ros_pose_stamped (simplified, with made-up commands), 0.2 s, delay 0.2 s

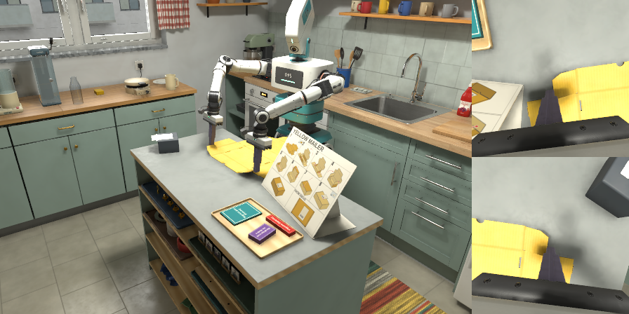R 578 -148 42, 8 -2 -100, -8 -100 2, 0. L 607 248 42, 9 1 -100, -7 -100 -2, 0. Base. Camera 1634 1330 808, -58 -70 -43, -77 64 0
right_pose: {position: {x: 0.5783, y: -0.1479, z: 0.0417}, orientation: {x: 0.998, y: -0.038, z: 0.041, w: 0.011}}
right_gripper: {position: 0.0000}
left_pose: {position: {x: 0.6074, y: 0.2482, z: 0.0421}, orientation: {x: -0.998, y: 0.035, z: -0.044, w: 0.007}}
left_gripper: {position: 0.0000}
base: {forward: 0.0000, left: 0.0000, turn_left: 0.000}

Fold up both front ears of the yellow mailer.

right_pose: {position: {x: 0.5813, y: -0.1051, z: 0.0717}, orientation: {x: 0.998, y: -0.037, z: 0.057, w: 0.005}}
left_pose: {position: {x: 0.6041, y: 0.2048, z: 0.0726}, orientation: {x: -0.998, y: 0.038, z: -0.057, w: -0.001}}
base: {forward: 0.0000, left: -0.0001, turn_left: 0.000}
